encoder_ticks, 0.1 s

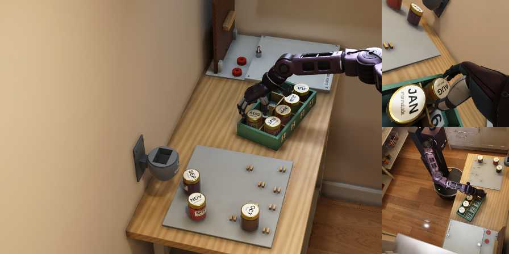R joints 81 52 -95 62 108 -42 -29, 614 -313 84, 0 0 -100, 86 50 0, 57, tips 12 5 105, 20 75 105, 5 74 105, -8 34 49, -18 34 44. Torso joints 698. Base. Camera 37 1151 1417, 37 -66 -66, -89 -45 -4
2970,2639,965,2754,3281,1565,1714,57,12,5,105,20,75,105,5,74,105,-8,34,49,-18,34,44,698,0,0,2048

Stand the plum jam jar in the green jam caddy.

2970,2639,965,2754,3281,1565,1714,58,12,4,105,20,74,105,5,75,105,-8,35,53,-17,34,48,698,0,0,2048
